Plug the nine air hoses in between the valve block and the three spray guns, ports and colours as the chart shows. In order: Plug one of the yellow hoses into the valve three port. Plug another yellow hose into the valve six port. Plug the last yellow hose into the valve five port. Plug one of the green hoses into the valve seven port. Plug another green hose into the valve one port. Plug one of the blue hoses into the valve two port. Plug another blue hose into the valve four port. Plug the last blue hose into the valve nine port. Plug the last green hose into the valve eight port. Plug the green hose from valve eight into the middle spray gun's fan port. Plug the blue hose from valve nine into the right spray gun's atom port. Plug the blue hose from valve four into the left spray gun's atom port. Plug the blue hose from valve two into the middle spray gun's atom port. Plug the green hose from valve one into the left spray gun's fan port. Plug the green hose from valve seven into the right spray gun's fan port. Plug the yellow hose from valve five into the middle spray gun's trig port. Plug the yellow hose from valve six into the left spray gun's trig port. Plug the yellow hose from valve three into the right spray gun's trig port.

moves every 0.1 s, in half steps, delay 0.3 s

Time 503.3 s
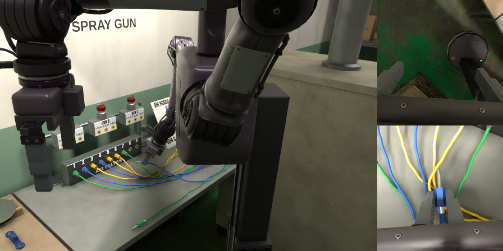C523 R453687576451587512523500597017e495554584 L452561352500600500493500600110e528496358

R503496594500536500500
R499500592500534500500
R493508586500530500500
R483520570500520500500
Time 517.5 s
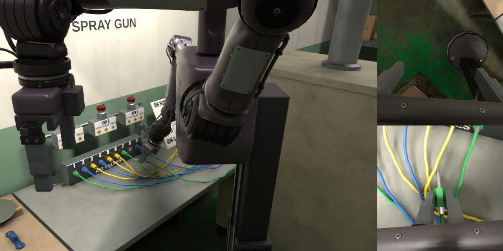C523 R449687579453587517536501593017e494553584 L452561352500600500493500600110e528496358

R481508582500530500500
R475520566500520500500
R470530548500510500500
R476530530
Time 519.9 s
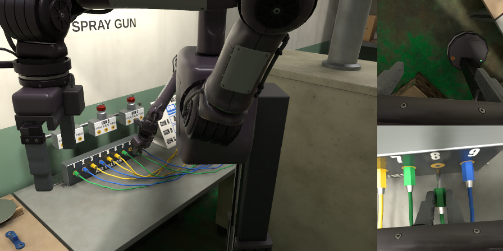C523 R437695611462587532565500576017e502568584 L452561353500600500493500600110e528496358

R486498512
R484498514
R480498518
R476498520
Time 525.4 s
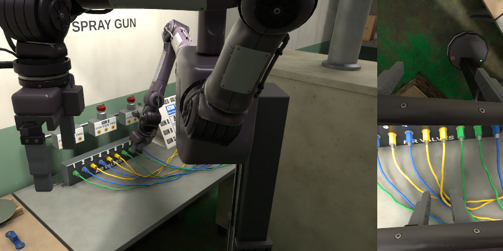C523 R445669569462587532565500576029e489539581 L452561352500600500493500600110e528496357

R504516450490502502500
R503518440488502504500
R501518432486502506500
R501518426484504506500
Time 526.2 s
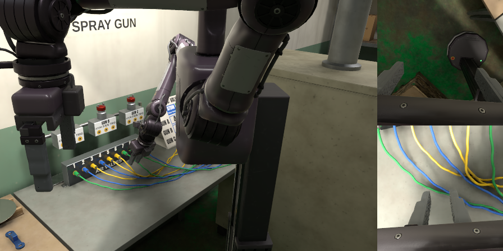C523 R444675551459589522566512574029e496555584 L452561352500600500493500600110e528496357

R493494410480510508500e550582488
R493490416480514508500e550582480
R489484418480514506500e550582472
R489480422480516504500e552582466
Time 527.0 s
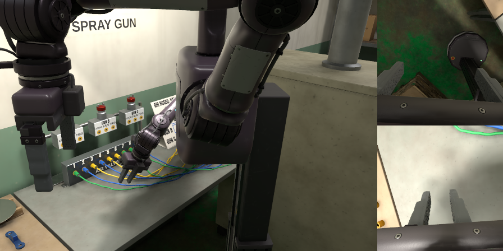C523 R441674511453588502575539553029e515590578 L452561352500600500493500600110e528496357

R490472464484520500500e547556436
R492472472484520498500e543550432
R492474478484520498500e541544432
R496476484486520498500e537538432
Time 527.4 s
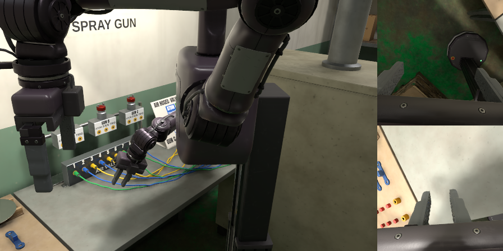C523 R438668499451587497581547536029e526605565 L452561352500600500493500600110e528496358

R498478488488518496500e531530434
R498482490488516496500e525524438
R500484494490514496500e521520442
R502488498490514496500e520516446
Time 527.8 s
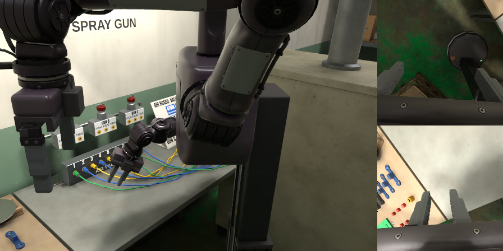C523 R436663494451587494585549519029e536615550 L452561352500600500493500600110e528496358

R502490500492512496500e516512454
R502490500492510496500e512508462
R504492500494508496500e508506470
R504496502496506498500e506504478
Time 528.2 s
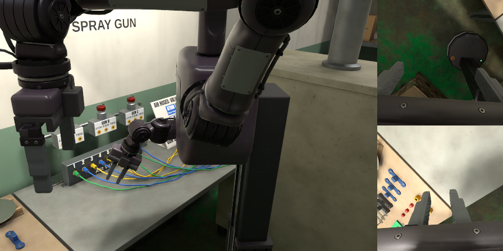C523 R435659492454588492589546503029e541619537 L452561352500600500493500600110e528496358

hold
R502498502498502500500
hold
R502498502500500500500
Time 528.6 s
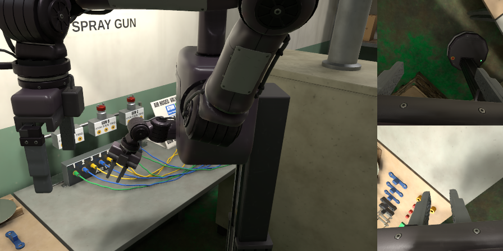C523 R436658492456589491590544496029e544621529 L452561352500600500493500600110e528496358

hold
hold
hold
R502500502
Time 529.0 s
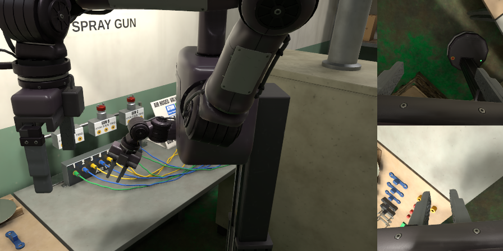C523 R436658492456589491590544494029e544621528 L452561352500600500493500600110e528496358

R502502504
hold
hold
hold
B500499499
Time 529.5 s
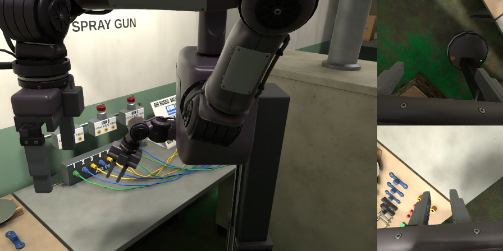C523 R436658492456589491590544495029e544621528 L452561352500600500493500600110e528496358

B500497494
B501494487
B501491480
B501488474
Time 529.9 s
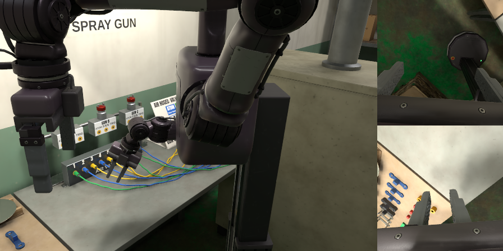C523 R436658492456589491590544494029e544621528 L452561352500600500494500600110e528496358

B501484467
B501481461
B501479455
B501476449
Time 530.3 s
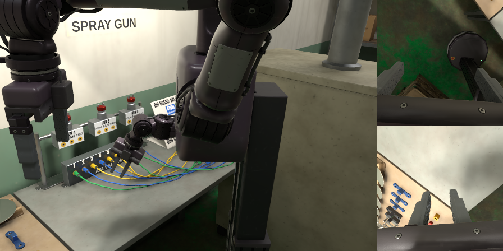C523 R438658503455589494589544488029e548621530 L445561362500600500500500600110e522496362

B500474444
B500472439
B501469434
B501467431
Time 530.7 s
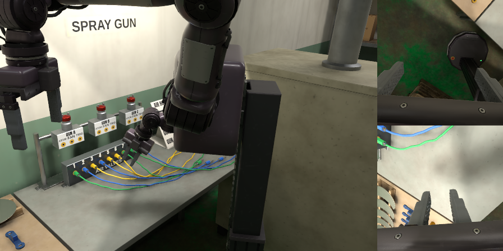C523 R445658525455589501586544476029e557621536 L431561385500600500515500599110e508496372

B501466428
B500464424
B500463421
B500462419
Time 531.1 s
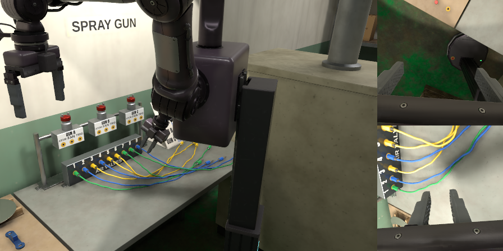C523 R458658551456589509581544461029e572621542 L420561415500600500532500595110e492496391

B501461417
B501461417
B500461417
B500461417
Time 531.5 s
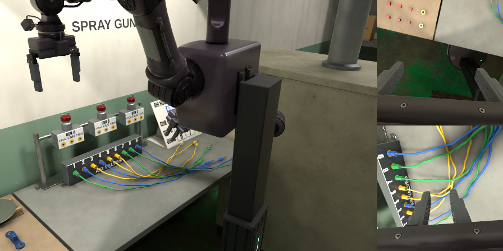C523 R486658585460589520567544440029e591621545 L413561464500600500556500583110e477496418

B500461417
B500462418
B500463420
B501464423
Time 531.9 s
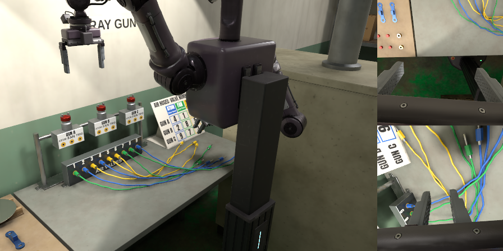C523 R519658609466589530550544425029e612621544 L418561510500600500575500566110e469496449

B501465426
B501467429
B501469433
B501471438
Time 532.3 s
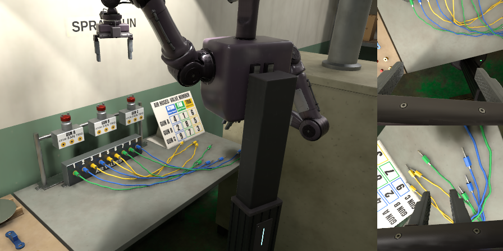C523 R552658621473589536533544416029e630621537 L432561547500600500588500548110e469496480

B500473443
B500475447
B501478452
B501481459
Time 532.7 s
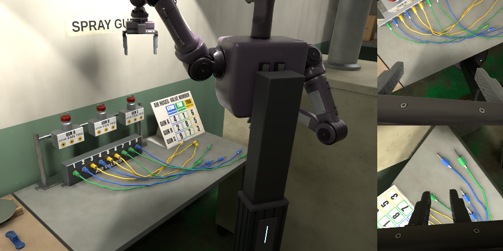C523 R588658627482589541513544411029e644621528 L455561582500600500596500527110e474496506

B501483465
B501486471
B501490478
B501493485
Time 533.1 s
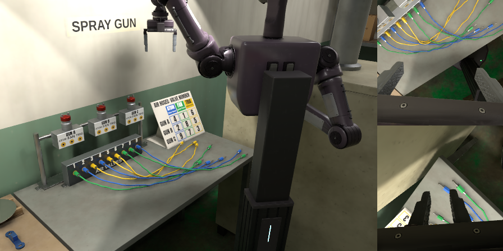C523 R611658626488589544500544410029e653621520 L472561600500600500599500513110e482496523

B500496491
hold
hold
hold
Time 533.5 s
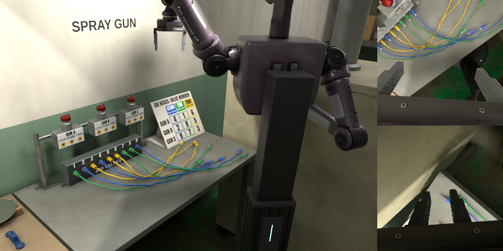C523 R621658625490589544495544410029e656621516 L481561608500600500600500507110e486496531

hold
hold
hold
hold
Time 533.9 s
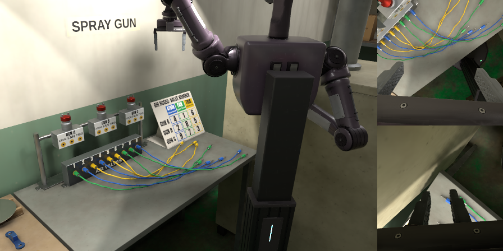C523 R621658624491589544495544410029e657621516 L481561607500600500600500507110e487496532

hold
hold
hold
L496506498500502500500
L484520500502504500500
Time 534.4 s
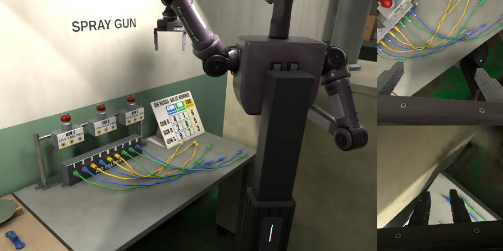C523 R621658625491589544495544410029e657621516 L481561608500600500600500507110e487496532

L470538502502508500500
L458556504504512502500
L452576504506516502500
L452596506508518500500e452544494
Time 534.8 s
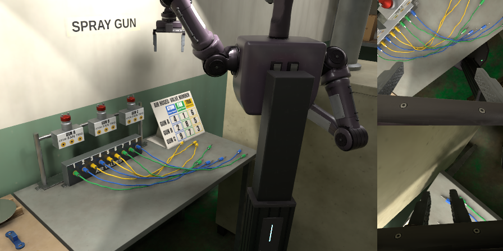C523 R621658625491589544495544410029e657621516 L479563608500600501600500506110e485497532

L458616510510522498500e448552496
L474632516514524498500
L494646520516526498500
L518654522518528498500
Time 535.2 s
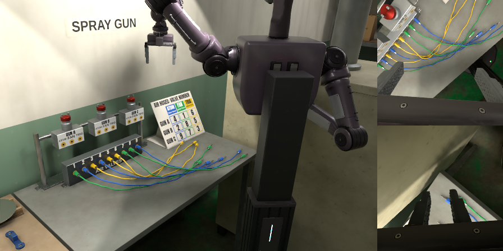C523 R621658625491589544495544410029e657621516 L469580610501600504600500494110e476505531

L546656524520526496500e446590510
L574650523522524494500e450598514
L600640521524522494500e458598516
L618624517524520494500e468596524
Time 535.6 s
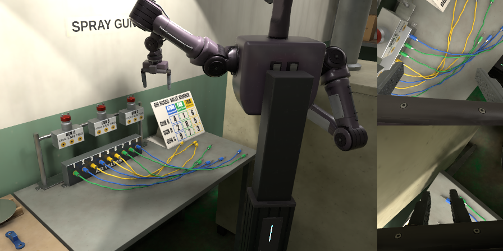C523 R621658625491589544495544410029e656621516 L466612614505599514597499475110e463520532

L632604509524516494500e476590526
L638584501520514492500e484588532
L636564495518510492500e490580532
L626548487514506494500
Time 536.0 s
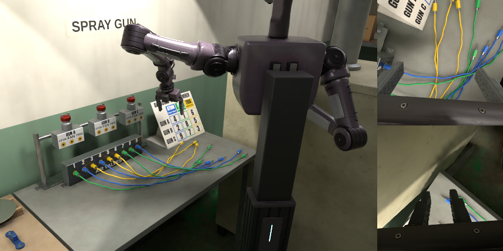C523 R621658625491589544495544410029e656621516 L486643619514595529591499458110e454542537

L612532483512506496500
L596522477508504496500e504554528
L578512477506502496500
L558504485506502496500
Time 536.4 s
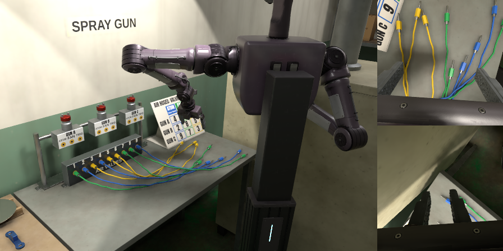C523 R621658625491589544495544410029e657621516 L514658618522589539587500451110e452560544

L538506484
L518502492
L506500496
hold
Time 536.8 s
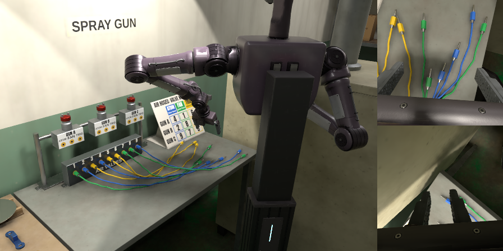C523 R621658625491589544495544410029e657621516 L531662614525587543586500449110e453570549

L502498498
hold
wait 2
L502498498
hold
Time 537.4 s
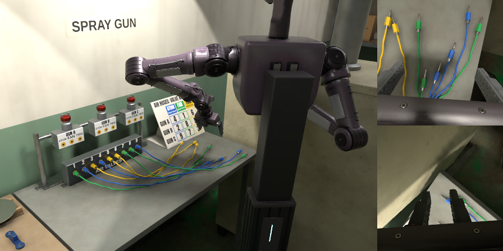C523 R621658625491589544495544410029e657621516 L534662613526587543586500449110e453571549

hold
L516502502500502500460
L532506506500506500460
L550512514500508500460
L564516517500508502500
L578520521500510502500e535572560
L588524525500514500460
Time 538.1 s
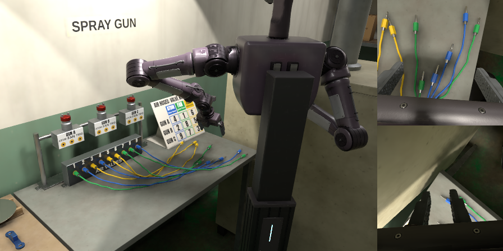C523 R621658625491589544495544410029e657621516 L536663614526587543586500448110e454575551

L592528525500514500460
L590532525500514500460
L584542523500512500500
L576554521500512500500
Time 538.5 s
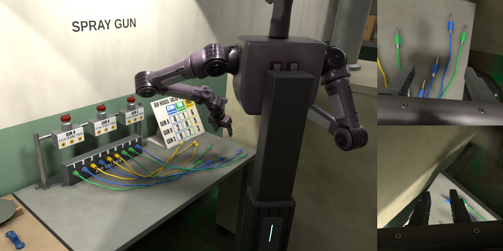C523 R621658625491589544495544410029e657621516 L553668619530587540580500441068e461590563

L560566515500510500500e554540534
L544574514502506500500e546532526
L526574508502504500500
L512564502
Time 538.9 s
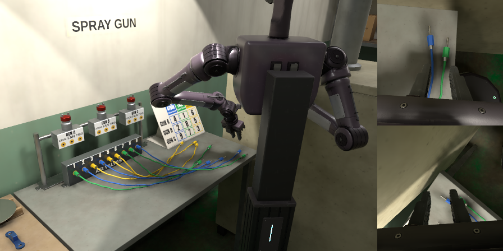C523 R621658625491589544495544410029e657621516 L570676624533587537575500434028e475604574

L502548500
L500532498
L500516498
hold
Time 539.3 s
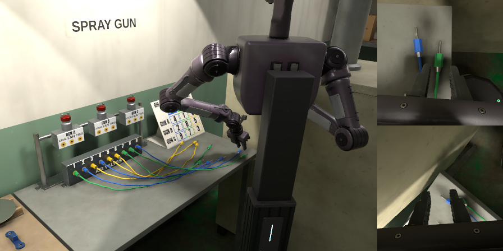C523 R621658625491589544495544410029e657621516 L579693627534587536572500430028e483610577

hold
hold
hold
hold
